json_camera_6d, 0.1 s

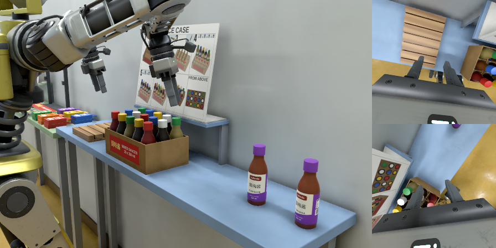R -31 -69 985, 25 95 20, -12 23 -97, 55. L -349 -143 1401, 20 91 38, 62 18 -76, 50. Base. Camera 390, 0 -97 -23
{"right": {"position": [-0.031, -0.069, 0.985], "rotation": [0.961, -0.217, -0.172, -0.121, 0.231, -0.965], "gripper": 0.055}, "left": {"position": [-0.349, -0.143, 1.401], "rotation": [0.759, -0.384, 0.526, 0.620, 0.181, -0.763], "gripper": 0.050}, "base": [0.000, 0.000, 0.000]}

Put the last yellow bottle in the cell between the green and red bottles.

{"right": {"position": [-0.028, -0.069, 0.982], "rotation": [0.960, -0.221, -0.175, -0.124, 0.226, -0.966], "gripper": 0.055}, "left": {"position": [-0.349, -0.142, 1.401], "rotation": [0.759, -0.383, 0.526, 0.620, 0.181, -0.763], "gripper": 0.050}, "base": [0.000, 0.000, 0.000]}
